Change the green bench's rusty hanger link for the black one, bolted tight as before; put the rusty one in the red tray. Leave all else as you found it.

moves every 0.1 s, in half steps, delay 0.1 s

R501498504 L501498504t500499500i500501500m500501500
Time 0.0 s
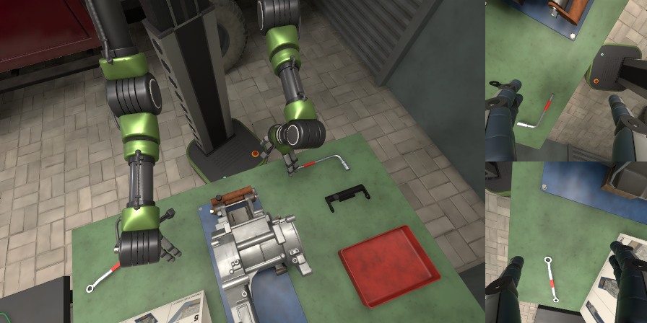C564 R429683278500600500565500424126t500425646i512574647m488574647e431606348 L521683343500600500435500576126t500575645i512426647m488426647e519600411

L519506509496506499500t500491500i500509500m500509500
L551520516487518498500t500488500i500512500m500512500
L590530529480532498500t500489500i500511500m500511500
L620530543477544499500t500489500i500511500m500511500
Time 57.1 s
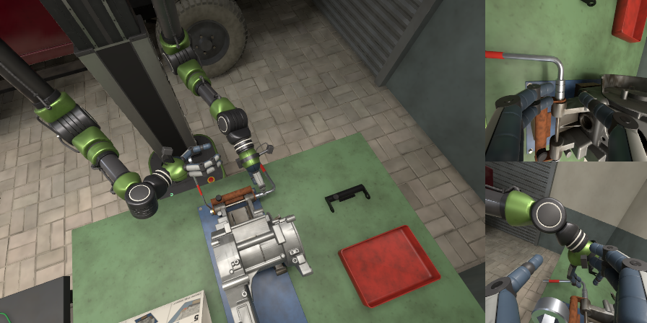C564 R468658335588507547545458422070t500456645i512543647m488543647e365643356 L505692321528587458528451417038t500528645i512473646m488473646e436648430

hold
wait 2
L501506497
L506516492
L509528487
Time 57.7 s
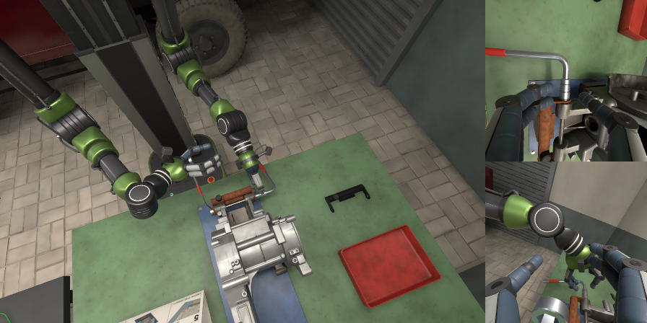C564 R468658335588507547545458422070t500456645i512543647m488543647e365643356 L504694322527587459528452417038t500528645i512473646m488473646e436648431

L510534484
L510536484
L508532485
L507526487
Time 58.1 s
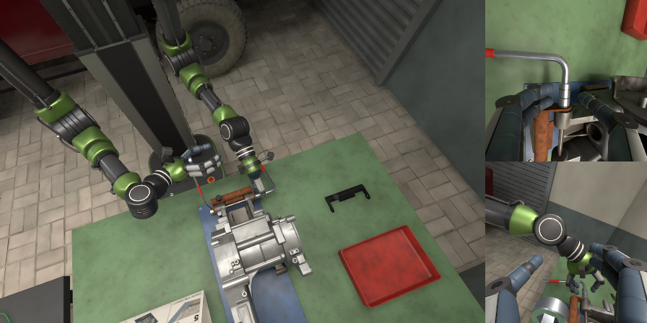C564 R468658335588507547545458421070t500456645i512543647m488543647e365643356 L506700319527587459528452417038t500528645i512473646m488473646e438648428

L505518490
hold
hold
L498500501
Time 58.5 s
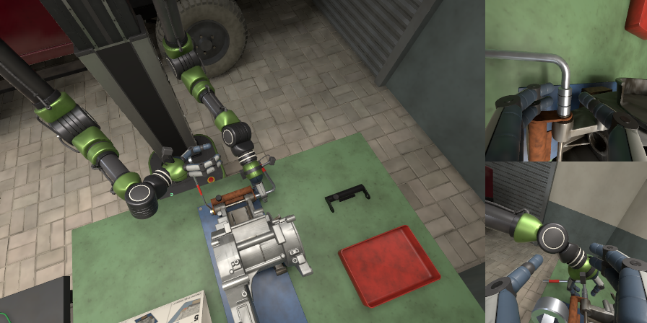C564 R468658335588507547545458422070t500456645i512543647m488543647e365643356 L507704317527587459528452417038t500528645i512473646m488473646e440649425

Lt500496500i500504500m500503500
Lt500495500i500505500m500504500
Lm500504500
Lt500499500i500501500m500500501
Lt500493498i500505499m500505499
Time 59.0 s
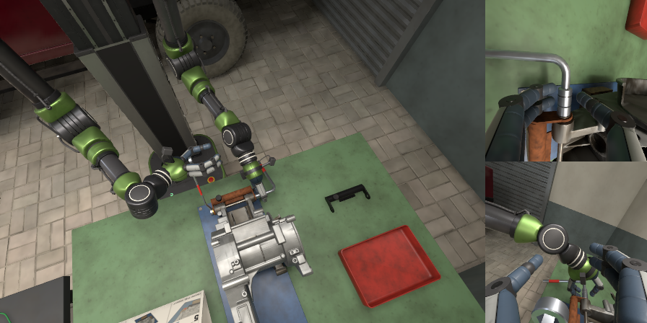C564 R468658335588507547545458422070t500456645i512543647m488543647e365643356 L507704317527587459528452417029t500524645i512478646m488477646e440649425

Lt500499500i500501500m500502500
Lt500495499i500504499m500505499
Lt500488496i500510497m500510497
Lt500479491i500517494m500516494
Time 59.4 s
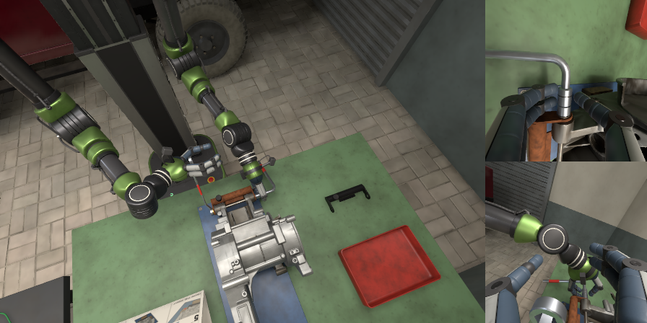C564 R468658335588507547545458422070t500456645i512543647m488543647e365643356 L507704317527587459528452417022t500519644i512480646m488480646e440649425

hold
Lt500488495i500513496m500510497
Lt500483493i500517494m500515495
Lt500480491i500520493m500517494
Lt500479490i500521492m500518493
Lt500478489i500522491m500519492
hold
L496496499
L493496498
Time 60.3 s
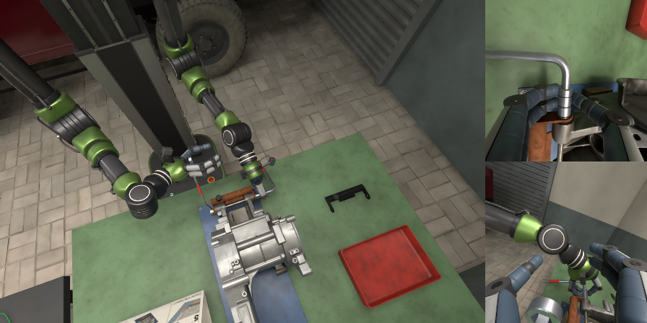C564 R468658335588507547545458422070t500456645i512543647m488543647e365643356 L507704317527587459528452417014t500515643i512483646m488484645e440649425

L491496499
L491498499
hold
hold
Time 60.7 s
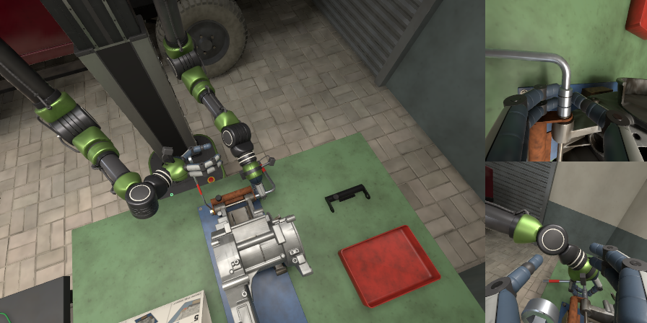C564 R468658335588508547545458422070t500456645i512543647m488543647e365643356 L507704317527587459528452417014t500514643i512483646m488484645e440649425

hold
R493506511495500497500
R489512520488500495500
R488518529484500495500
R486520529481500493500
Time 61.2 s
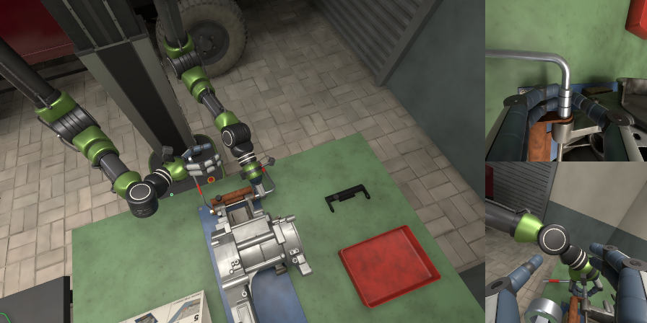C564 R468659336588508547545455423070t500456645i512543647m488543647e364644357 L507704317527587459528452417014t500514643i512483646m488484645e440649425

R486522529481500493500
R485522528481500493500
R487522527481500493500
R487524527481500493500
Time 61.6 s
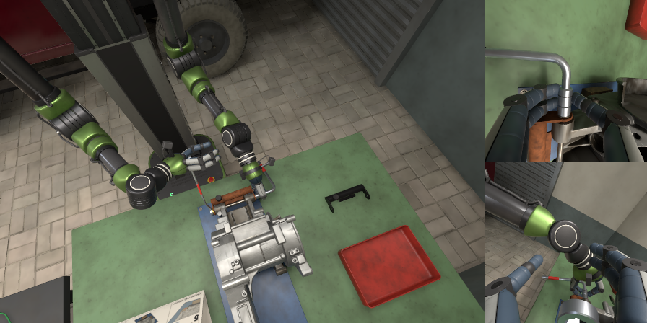C564 R466663341589510546543446428070t500456645i512543647m488543647e360646361 L507704317527587459528452417014t500514643i512483646m488484645e440649425

R487524527481500493500
R487526527481500493500
R487528527481500493500
R489530526483500493500
